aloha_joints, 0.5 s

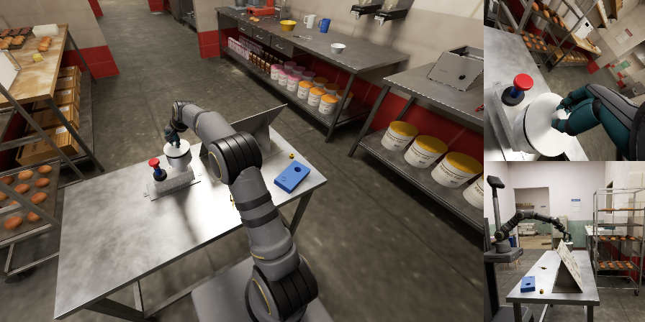R joints 0 41 4 66 14 37 -26, 660 71 1023, 0 0 -100, 94 35 0, 13, tips 13 25 104, 20 52 105, 5 50 105. Torso joints 578. Base. Head -28 46. Camera 11 121 1551, 61 -33 -72, -47 -88 0
[-0.005, 0.724, 0.066, 1.155, 0.236, 0.654, -0.462, 0.16, 0.013, 0.025, 0.104, 0.020, 0.052, 0.105, 0.005, 0.050, 0.105, 0.578, 0.000, 0.000, 0.000, -0.492, 0.810]

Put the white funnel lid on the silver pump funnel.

[0.000, 0.734, 0.073, 1.176, 0.240, 0.622, -0.475, 0.00, 0.013, 0.041, 0.099, 0.019, 0.045, 0.102, 0.005, 0.041, 0.101, 0.578, 0.000, 0.000, 0.000, -0.491, 0.811]
